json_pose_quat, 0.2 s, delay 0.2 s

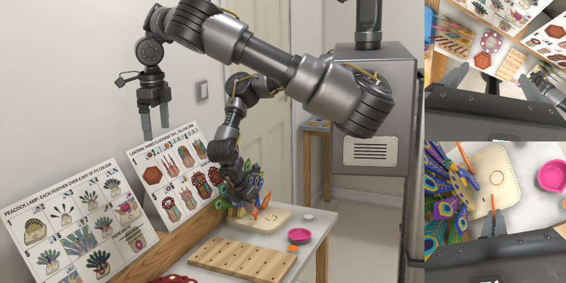R 425 -266 846, -17 -42 -89, -87 49 -6, 4. L 584 113 1245, 0 0 -100, 0 -100 0, 110. Base. Camera 100 1225 1571, 27 -92 -29, -96 -27 -6
{"right": {"position": [0.425, -0.266, 0.846], "rotation": [0.181, 0.487, -0.843, 0.143], "gripper": 0.004}, "left": {"position": [0.584, 0.113, 1.245], "rotation": [0.000, -1.000, 0.000, 0.000], "gripper": 0.110}, "base": [0.000, 0.000, 0.000]}

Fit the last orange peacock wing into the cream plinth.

{"right": {"position": [0.437, -0.286, 0.844], "rotation": [0.213, 0.548, -0.795, 0.149], "gripper": 0.000}}
